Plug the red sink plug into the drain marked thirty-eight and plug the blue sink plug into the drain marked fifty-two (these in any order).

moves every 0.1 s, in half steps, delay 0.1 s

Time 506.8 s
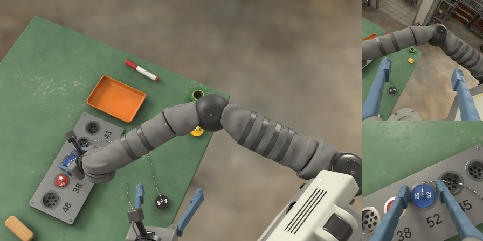C564 R436859386455581537564500577056e538774388 L511763332526544586595473485124e453804254

hold
R500490500
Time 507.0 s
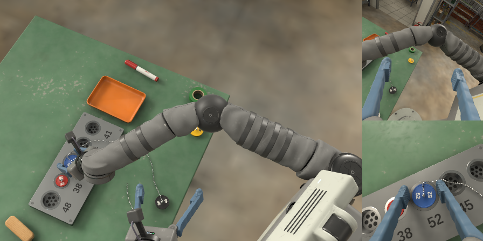C564 R436859386455581538564500577056e538774388 L511763332526544586595473485124e453804254

R503464499
R511430500
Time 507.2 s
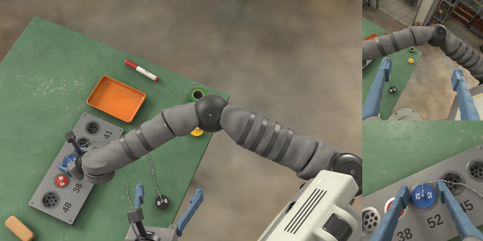C564 R436858386455581537564500577056e538773388 L511763332526544586595473485124e453804254

R524402500500498500500
R542388499
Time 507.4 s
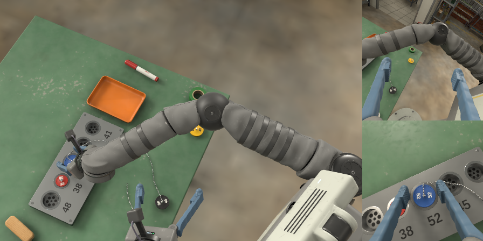C564 R436852386455581538564500577056e539768390 L511763332526544586595473485124e453804254

R558384497500496500500
R568392500500496500500
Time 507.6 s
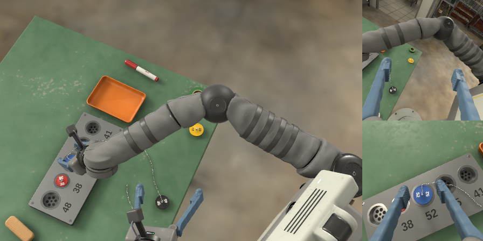C564 R440842386454581537563500577056e543759393 L511763332526544586595473485124e453804254

R568410500
R557432499501498498500
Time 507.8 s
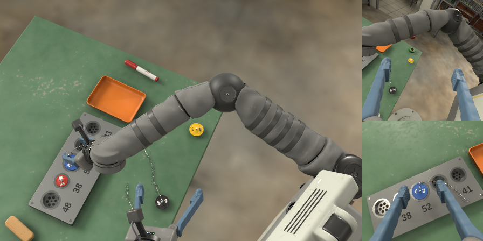C564 R446833386453580537562500578056e548752397 L511763332526543586595473485124e453804254

R536462498499498497500
hold
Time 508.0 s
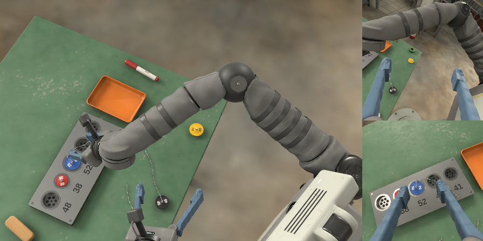C564 R450827386453580537562500579056e551748399 L511763332526543586595473485124e453804254

R504496500
hold
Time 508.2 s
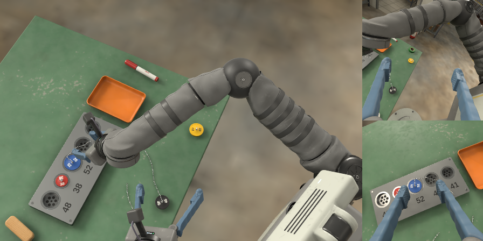C564 R451827385453581536561500579056e552747399 L511763332526544586595473485124e453804254

hold
hold
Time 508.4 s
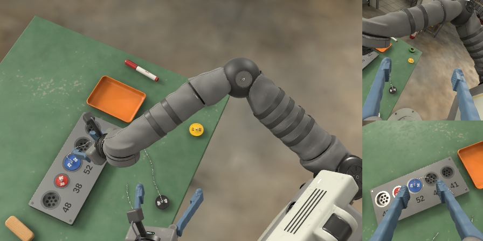C564 R452826385453581536561500579056e552747399 L511763332526544586595473485124e453804254

hold
hold
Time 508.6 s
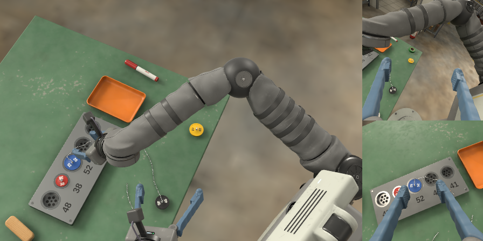C564 R452826385454581536561500579056e552747399 L511763332526544586595473485124e453804254

hold
hold
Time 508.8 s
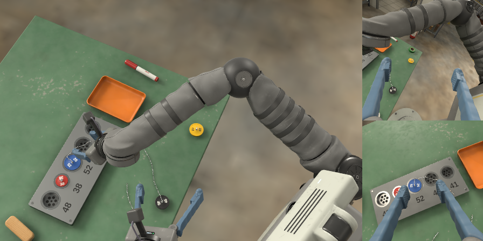C564 R452826385454581536561500579056e552747399 L511763332526544586595473485124e453804254

hold
hold
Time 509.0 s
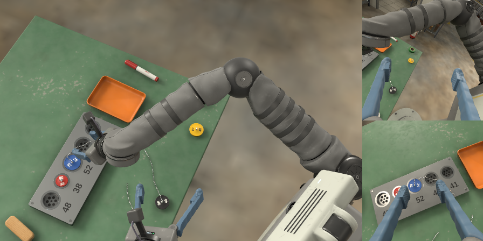C564 R452826385454581536561500579056e552747399 L511763332526544586595473485124e453804254

hold
hold
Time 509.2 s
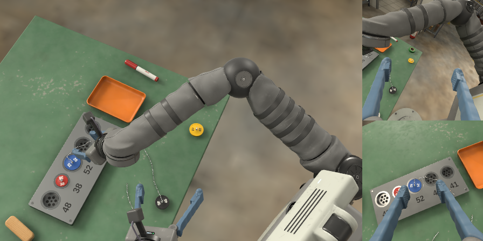C564 R452826385454581536561500579056e552747399 L511763332526544586595473485124e453804254

done
